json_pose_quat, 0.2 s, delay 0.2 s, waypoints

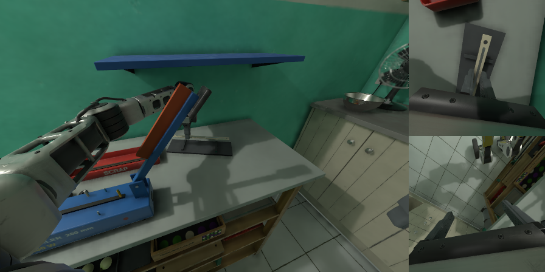R 319 -251 221, 0 0 -100, 0 100 0, 110. L 587 308 73, 0 0 -100, 95 30 0, 15. Base. Camera 122 34 427, 77 32 -56, 38 -93 0
{"right": {"position": [0.319, -0.251, 0.221], "rotation": [0.001, -0.001, 1.000, 0.000], "gripper": 0.110}, "left": {"position": [0.587, 0.308, 0.073], "rotation": [0.001, -0.593, -0.805, -0.001], "gripper": 0.015}, "base": [0.000, 0.000, 0.000]}

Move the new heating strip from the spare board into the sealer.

{"right": {"position": [0.319, -0.250, 0.221]}, "left": {"position": [0.587, 0.310, 0.073], "rotation": [0.001, -0.590, -0.807, -0.001], "gripper": 0.000}, "base": [-0.020, -0.001, 0.090]}
